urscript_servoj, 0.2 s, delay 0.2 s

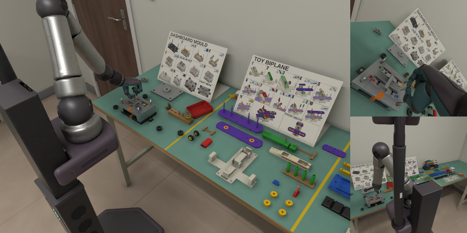R joints -58 34 -21 128 69 -23 -35, 432 173 137, 9 -18 -98, 100 3 9, 0, tips 17 36 106, 19 53 108, 7 44 66, -10 42 58, -22 41 53. Torso joints 751. Base. Camera -232 -828 941, 52 58 -63, 69 -72 -8
servoj([-1.0045, 0.6000, -0.3730, 2.2332, 1.2037, -0.3987, -0.6066])
rq_move(255)
set_thumb([0.017, 0.036, 0.106])
set_index([0.019, 0.053, 0.108])
set_middle([0.007, 0.044, 0.066])
set_ring([-0.010, 0.042, 0.058])
set_little([-0.022, 0.041, 0.053])
set_torso([0.751])
set_base([0.000, 0.000, 0.0000])

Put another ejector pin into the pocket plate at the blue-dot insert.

servoj([-1.1139, 0.7688, -0.2995, 2.2673, 1.1270, -0.7645, -0.3476])
set_thumb([0.018, 0.040, 0.105])
set_index([0.019, 0.050, 0.106])
set_ring([-0.010, 0.041, 0.059])
set_little([-0.021, 0.041, 0.053])
set_base([0.000, 0.000, 0.0001])
